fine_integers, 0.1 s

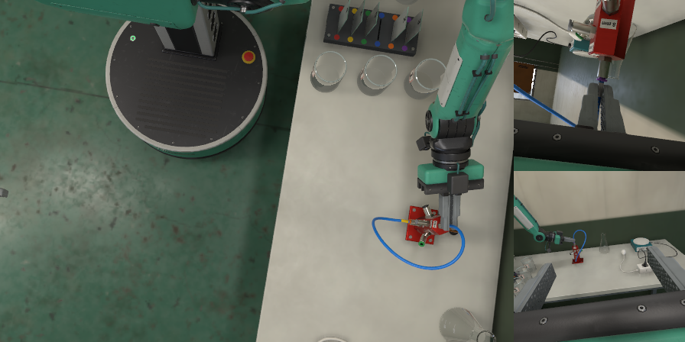R 566 -43 455, 8 99 -7, 99 -7 9, 110. L 426 705 169, 89 24 -39, -27 96 -1, 5. Camera 489 330 1169, -10 -1 -99, -17 99 0
56582,-4251,45507,-12797,-12938,-12931,11000,42563,70497,16929,-2735,19600,1698,478

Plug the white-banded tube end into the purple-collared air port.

56545,-4346,45483,-12789,-12936,-12941,11000,42603,70503,17417,-2700,19484,1734,0
